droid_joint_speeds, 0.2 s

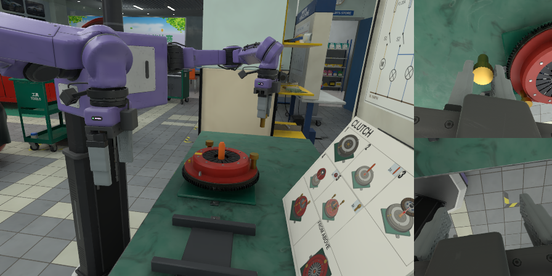R joints 134 71 46 126 -52 -95 48, 410 -280 186, 1 1 -100, 49 -87 0, 94. L joints 97 69 89 113 -48 -115 83, 463 297 208, 1 1 -100, 2 -100 -1, 26. Torso joints 763. Base. Camera 823 -564 401, -54 78 -30, 81 58 4

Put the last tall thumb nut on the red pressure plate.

[0.00, 0.01, 0.00, 0.00, 0.00, 0.00, 0.00, 0.00, 0.17, -0.51, -0.17, 0.15, 0.03, 0.18, 1.03, 1.00, 0.000, 0.000, 0.000, 0.00]
